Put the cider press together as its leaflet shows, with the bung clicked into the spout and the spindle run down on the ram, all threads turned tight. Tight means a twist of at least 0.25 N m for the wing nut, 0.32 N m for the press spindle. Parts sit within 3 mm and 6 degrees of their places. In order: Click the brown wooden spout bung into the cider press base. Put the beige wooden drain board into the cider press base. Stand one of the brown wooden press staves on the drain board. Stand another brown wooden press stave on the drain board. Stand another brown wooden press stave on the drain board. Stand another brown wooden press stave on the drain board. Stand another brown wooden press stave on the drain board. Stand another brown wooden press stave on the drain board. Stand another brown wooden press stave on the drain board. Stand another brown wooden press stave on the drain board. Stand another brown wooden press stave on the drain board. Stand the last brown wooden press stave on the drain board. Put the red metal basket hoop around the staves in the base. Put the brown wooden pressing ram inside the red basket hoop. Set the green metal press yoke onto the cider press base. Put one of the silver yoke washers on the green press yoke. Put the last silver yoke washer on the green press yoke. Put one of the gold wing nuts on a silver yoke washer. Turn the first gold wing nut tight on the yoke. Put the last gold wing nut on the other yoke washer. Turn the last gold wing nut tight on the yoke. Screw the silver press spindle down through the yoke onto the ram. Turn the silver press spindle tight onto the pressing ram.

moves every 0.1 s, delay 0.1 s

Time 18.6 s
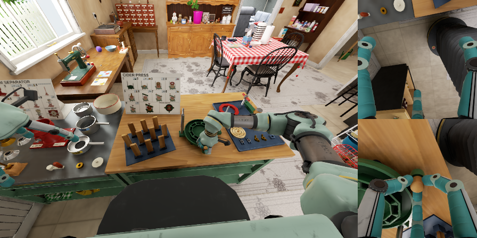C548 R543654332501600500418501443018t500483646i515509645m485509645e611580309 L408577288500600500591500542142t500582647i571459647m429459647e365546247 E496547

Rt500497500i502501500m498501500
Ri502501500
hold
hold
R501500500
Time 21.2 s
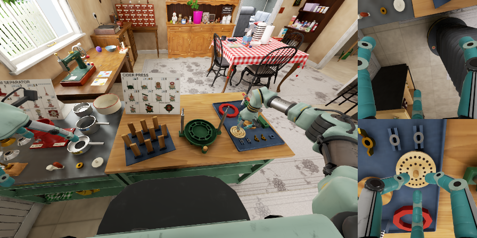C548 R605648368500600500410500543032t500476647i520512647m479512647e623574301 L408577288500600500591500542142t500582647i571459647m429459647e364546247 E496547

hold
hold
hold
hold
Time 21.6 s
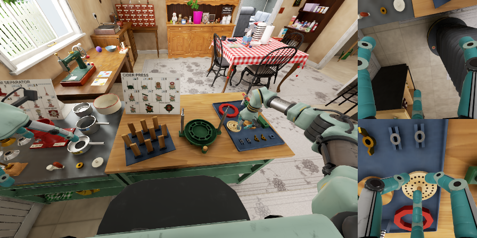C547 R605648368501600500410500543032t500476647i520512647m479512647e623574301 L408577288500600500591500542142t500582647i571459647m429459647e364546248 E496547

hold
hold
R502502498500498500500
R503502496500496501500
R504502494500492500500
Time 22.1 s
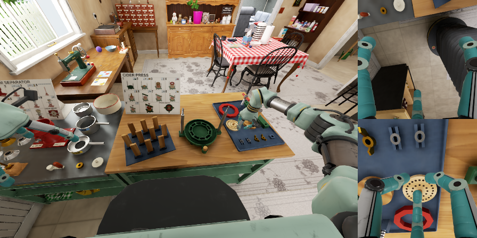C547 R605648368501600500409500543032t500476647i520512647m479512647e623574301 L408577288500600500591500542142t500582647i571459647m429459647e364546248 E496547

R505501492500490500500
R505501492500489500500
R504501493500491500500
hold
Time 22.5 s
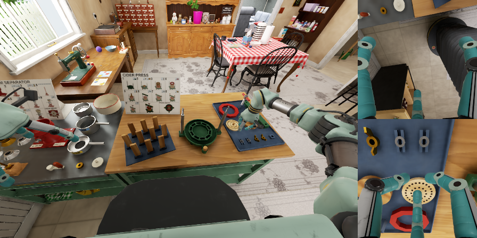C547 R606649366501600501406500533032t500476647i520512647m479512647e625574299 L408577288500600500591500542142t500582647i571459647m429459647e364546248 E496547

hold
hold
hold
B504500501
B513500503
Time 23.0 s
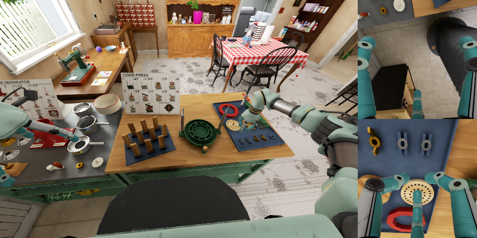C547 R607649365501600500404501529032t500476647i520512647m479512647e626574298 L408577288500600500591500542142t500582647i571459647m429459647e364546248 E496547

B525500505
B534501507
B534501507
B526500505
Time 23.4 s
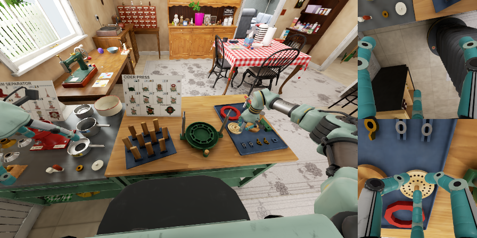C547 R607648366501600501404500529032t500476647i520512647m479512647e625574301 L408576290500600500591500542142t500582647i571459647m429459647e364546250 E496547

hold
hold
R504496491501500501500
hold
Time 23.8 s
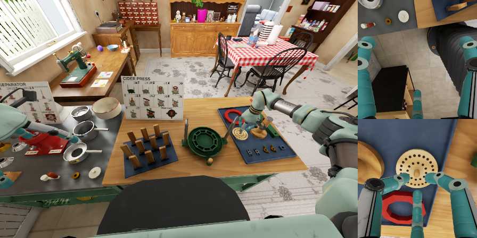C548 R607649363501600500404501529032t500476647i520512647m479512647e627573294 L408577287500600499591501542142t500582647i571459647m429459647e365546244 E496547

hold
hold
hold
R501501500
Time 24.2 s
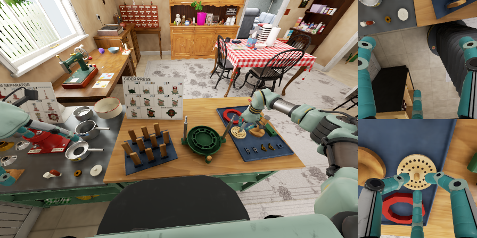C547 R607649366500600500404500529032t500476647i520512647m479512647e625574300 L408577289500600500591500542142t500582647i571459647m429459647e364546249 E496547

hold
hold
hold
hold
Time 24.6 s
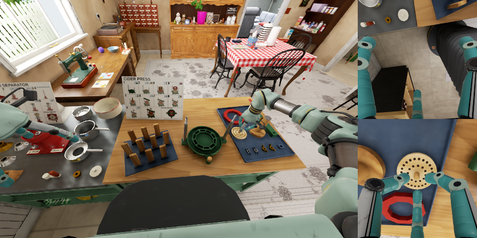C547 R607648365500600500404500529032t500476647i520512647m479512647e626574298 L408577288500600500591500542142t500582647i571459647m429459647e364546247 E496547

hold
R501504503 L502501499
R501507505
R501513506
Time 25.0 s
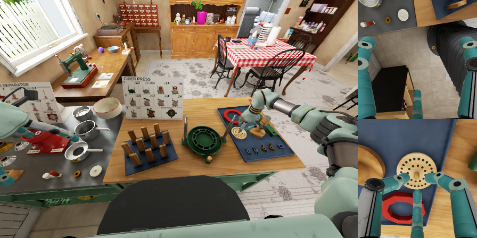C548 R607649365500600500404500529032t500476647i520512647m479512647e626574298 L408577289500600500591500542142t500582647i571459647m429459647e364546247 E496547

R500519506
R500523504
R500524503
R501521501
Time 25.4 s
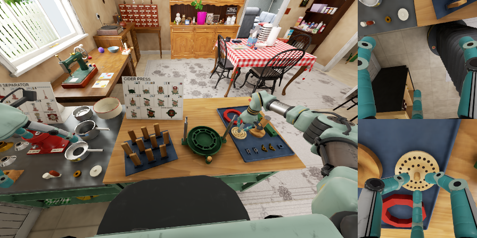C547 R607654367500600500404500529032t500476647i520512647m479512647e622577301 L408577288500600500591500542142t500582647i571459647m429459647e364546247 E496547

R501516500
R501509500
R501505499
hold
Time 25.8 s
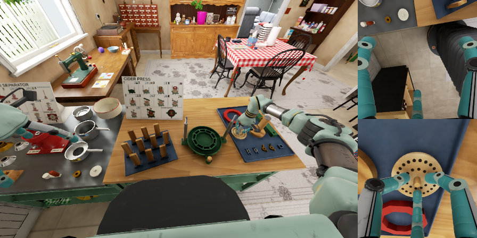C547 R607659367500600500404500529032t500476647i520512647m479512647e621580301 L408577288500600500591500542142t500582647i571459647m429459647e364546247 E496547

hold
hold
Rt500504500i497498500m504497500
Rt500505500i496497500m505497500
Rt500505500i496497500m505497500
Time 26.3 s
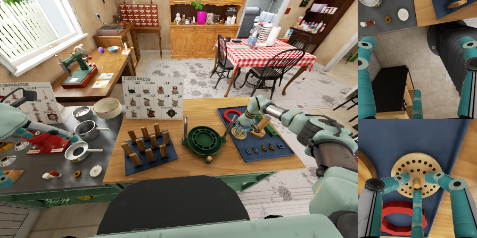C547 R607659367500600500404500529030t500477647i520512647m480512647e621580301 L408577288500600500591500542142t500582647i571459647m429459647e364546247 E496547

Rt500505500i496497500m505497500
Rt500505500i496498500m505497500
Rt500505500i495498500m505497500
Rt500505500i495498500m506497499
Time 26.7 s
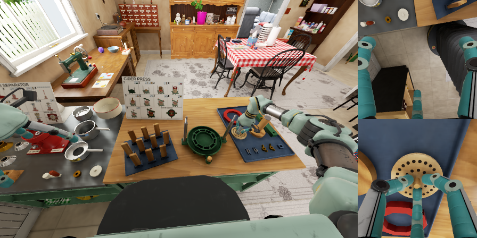C547 R607659367500600500404500529017t500484647i515508647m486508647e621580301 L408577288500600500591500542142t500582647i571459647m429459647e364546247 E496547

Rt500503500i495497500m506497499
Rt500502499i498499499m503498499
Rt500511494i487492491m514492491
Rt500521488i476486482m525485481
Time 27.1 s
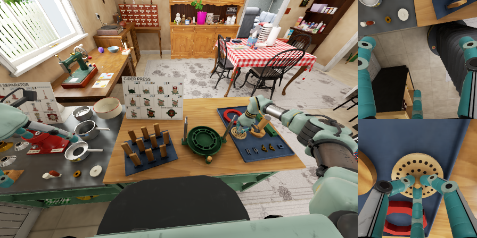C547 R607659367500600500404500529011t500487647i512507647m489507648e621580301 L408577288500600500591500542142t500582647i571459647m429459647e364546247 E496547

Rt500526483i469482474m532482473
R501500500i470483475
R501496500t500522486i473485479m528483477
R501488500t500517490i478488485m522486483
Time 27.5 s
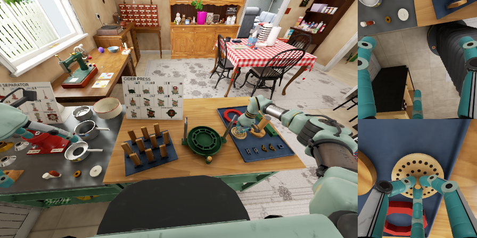C547 R606659367500600500404500529007t500489646i510506646m490506647e621580301 L408577288500600500591500542142t500582647i571459647m429459647e364546247 E496547

R502474500500499500500
R502458500
R502441500500497501500
R501429500499497501500t500519489i477487483m524485482
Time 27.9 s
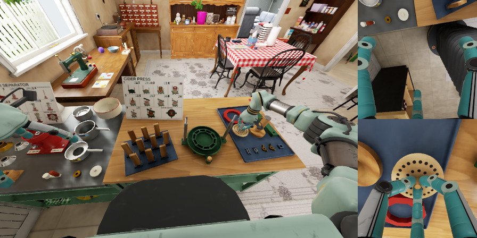C547 R607650367500600500404500528008t500489646i510506646m490506647e623576300 L408577288500600500591500542142t500582647i571459647m429459647e364546247 E496547

R501422500499496500500t500521487i474485480m527483478
R501419500499496500500t500523485i472484477m529482475
R501418500500496500500t500524484i470483475m530481473
R502418499500496500500m530481474
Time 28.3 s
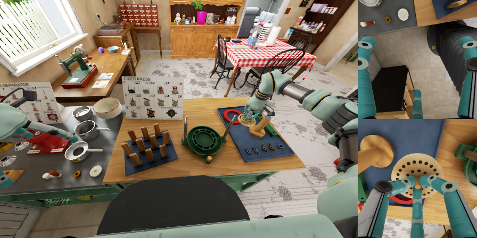C547 R607624368500600500403500524007t500489646i510506646m490506646e627563299 L408577288500600500591500542142t500582647i571459647m429459647e364546247 E496547

R502422499500496500500i471483476
R502429499499496500500
R501445499
R500461500
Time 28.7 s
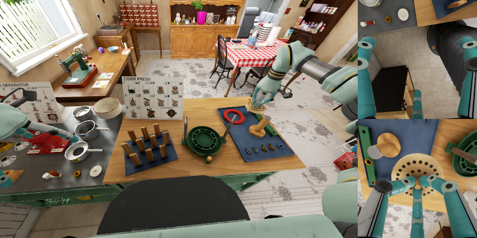C547 R607598368500600500402500519007t500489646i510506646m490506646e628549299 L408577288500600500591500542142t500582647i571459647m429459647e364546247 E496547

R501479500500499500500
hold
hold
hold
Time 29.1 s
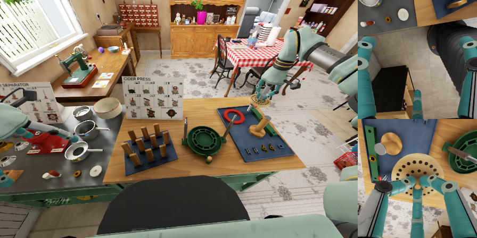C547 R607591368500600500402500518007t500489646i510506646m490506646e627543299 L408577288500600500591500542142t500582647i571459647m429459647e364546247 E496547

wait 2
B499503502
B495513507
B488527514
R496498497 B482541521
